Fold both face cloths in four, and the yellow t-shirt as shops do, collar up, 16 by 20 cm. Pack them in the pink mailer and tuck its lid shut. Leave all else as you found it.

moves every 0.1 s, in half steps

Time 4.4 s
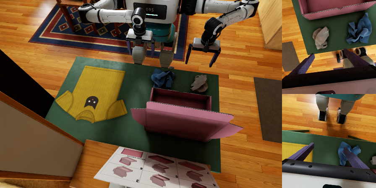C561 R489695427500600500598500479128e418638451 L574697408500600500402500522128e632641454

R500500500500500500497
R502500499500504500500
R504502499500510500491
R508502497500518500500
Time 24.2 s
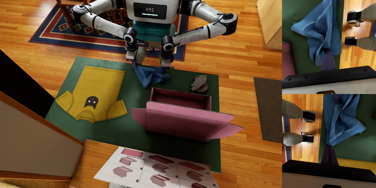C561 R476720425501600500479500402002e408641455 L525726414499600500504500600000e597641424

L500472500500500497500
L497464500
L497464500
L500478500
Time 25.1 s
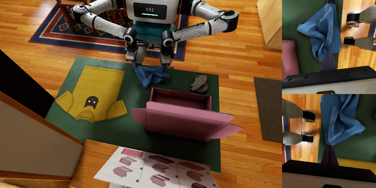C561 R476720424501600500481500402002e408641455 L524718414500600500502500600000e597637424

R495496465500486500500 L494494505500486500500
R493494452500482500500 L492492506500480500521
R491492446500480500500 L492492506500478500500
R491492446498480501500 L492492506500478500509
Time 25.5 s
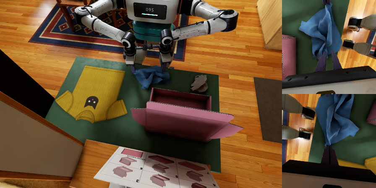C561 R474719413501600501494501400002e410642453 L523716415500600500487500599029e596636424

R491494446498480501500 L492492506500478500500e491486502
R491494446498480501500 L492492506500478500507
R491494451498482501500 L492494506500480500500
R494494457498484501500 L495494507500482500503
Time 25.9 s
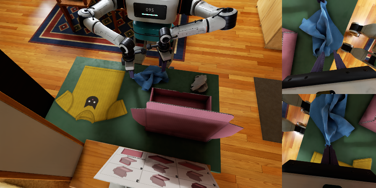C561 R472717402500600500508500400002e415644451 L521715417500600500471500596040e594634425

R495496468500488500500 L497496505500486500500
R497496480500492500500 L497496502500492500500
hold
R500500497
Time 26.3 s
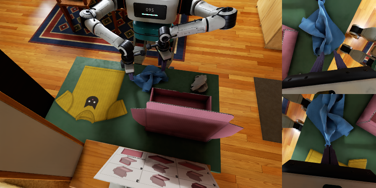C561 R472717399500600501513501401002e417644449 L521714417500600500466500594040e594633425

hold
R500500500
L500500500500498500500
R498496494500504500500 L494498502500496500500
R496492485500508500500 L487496500501492502500
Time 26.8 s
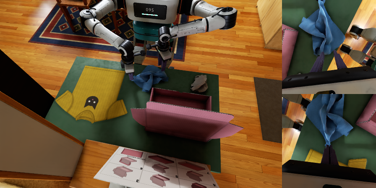C561 R472716398500600500512500401002e417644449 L520714417500600500465500594040e593633424

R493486475500512500500 L477494500501484502500
R490482467500518500500 L471492502500478500500
R490480465497520500500 L467490503500478500500
R490480465497520500500 L467490503500478500500
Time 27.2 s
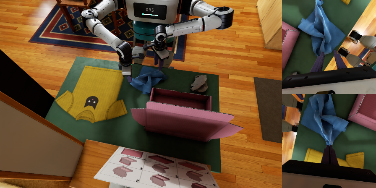C561 R470713392500600500500500400002e421644448 L514712418500600500452500588040e588632423

R489480463498520501500 L467490500500476500500
R489482463500520500500 L467490500500476500500e470484498
R491482466500518500500 L468490502500480500500e472484500
R490484472498516501500 L474492503498482501500
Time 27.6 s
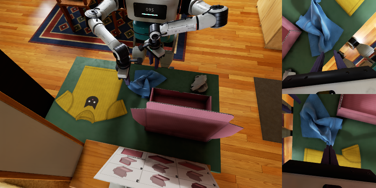C561 R468709384500600501485501401002e426643446 L507710418500600500437500578040e581629422

R493488478498512501500 L481496502500486503500
R496492485500508500500 L487496500501492502500
R499498493500504500500 L493498501
hold
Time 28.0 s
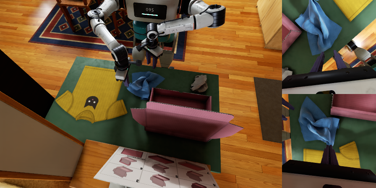C561 R467707380500600500479500402002e429643445 L504709418500600500432499573040e578628422

hold
hold
R500508497 L502500496500506500500
R504516492 L505500493500512500500
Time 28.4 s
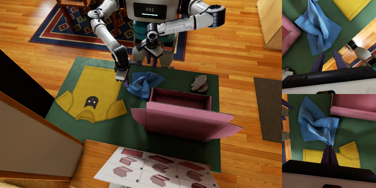C561 R467708380500600500479500402002e429643445 L504709418500600500435499576040e578628422

R509528485 L510502490500522500500
R511534481 L512502486500532500500
R511534481 L515502483500536500500
R508530484 L516502482498536501500
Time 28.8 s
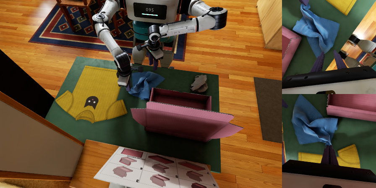C561 R469715376500600500479500402002e434647443 L507710415499600501454499589040e581631422

R507524487 L518502484497534500500e514504502
R506520488 L519502485499534498500e514502502
R504514492 L519502482500534500500e516508500
R503510495499500498511 L521504481500534500500e518512501
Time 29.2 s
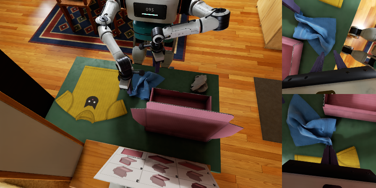C561 R470719374500600500479500402002e438650442 L511710411500600500479500598040e585632422

L522504483500536500500e518512501
R500500497500500500524 L522504485500536500500e517508502
R502496499 L523506484500532500500e520510502
R500496500500500500504 L522506485500526500500
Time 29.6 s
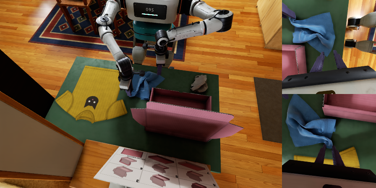C561 R470719374500600500479500402030e439650442 L516711407500600500504500600040e589635422

R498494501 L517504489500520500500
R500494500 L511502494499514498500
hold
R500500500
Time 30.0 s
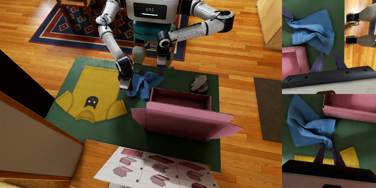C561 R470718374500600500479500402030e438650442 L518712406500600500513500599040e591636422

hold
hold
hold
R499484506 L502500496500506500500
R500466513501496502507 L505502493500514500500
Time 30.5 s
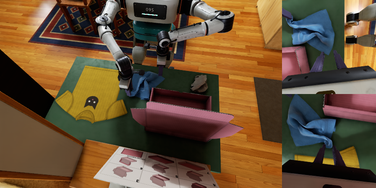C561 R470717374500600500479500402030e438649442 L518712406500600500514500599040e591636422

R503450526501492502500 L508504488501526502500
R504446538500490500508 L510506487501534502500
R504464550500488500500 L508508488500532500500
R505490565501484502500 L505508491497526500500
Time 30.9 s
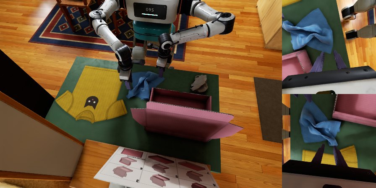C561 R471707382500600499486499401038e430642445 L520713403500600501536500593040e593639422

R510506577502482499500e442482523 L504508492498524501500
R514510586502482499500 L502506493500522500500
R513514587503484500500 L502508493500522500500e500500500
R514520578503484500500 L502510496500522500500
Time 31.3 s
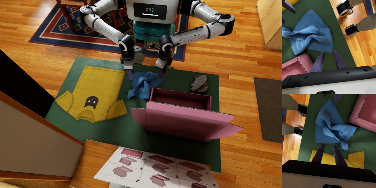C561 R473709400499600499499499400038e418639450 L521715402500600500551500586040e593640422

R513532564502486499500 L502512496500522500500
R510540548502488499500 L500514497500520500500
R506536531503492500500 L502512499500514500500
R505526519503496500500 L502508499500508500500
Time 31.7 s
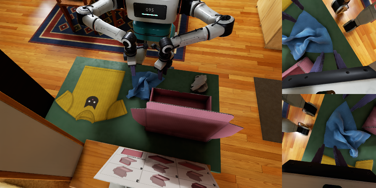C561 R475716410499600499508499400038e413641452 L521717401500600500563500577040e593641422

R503516510502498499500 L500504500500504500500
L500502500
hold
hold
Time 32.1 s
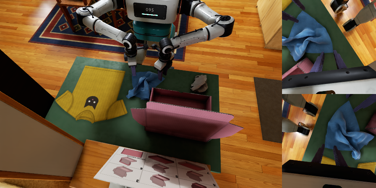C561 R475718412500600500509500400038e413642452 L521718401500600500565500576040e593642422

R499514498500496500500 L501514502500502500500
R497528500500492500500 L500530503499504498500
R496534501500492500500 L501536502499504498500
R496532501500494500500 L500532503500504500500
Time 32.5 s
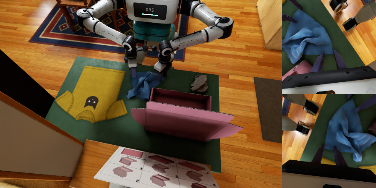C561 R475723412500600500513500401038e412645452 L521723402500600500566500575040e593644421

R498518501500496500500 L501520502
L500506500500502500500
R500500500
hold
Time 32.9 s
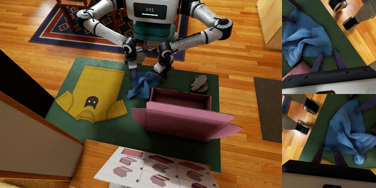C561 R475725412500600500515500401038e412646452 L521726402500600500568500574040e593645421

hold
R500504500 L500502500
R500506500 L500506500
R500508500 L500508500
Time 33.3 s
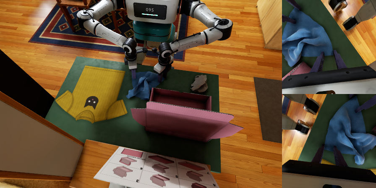C561 R475726412500600500515500401038e412647452 L521726402500600500568500574040e593646421

R500506500 L500506500
R500508500 L500508500
hold
hold
R500508500502500499495 L501508502500500500495
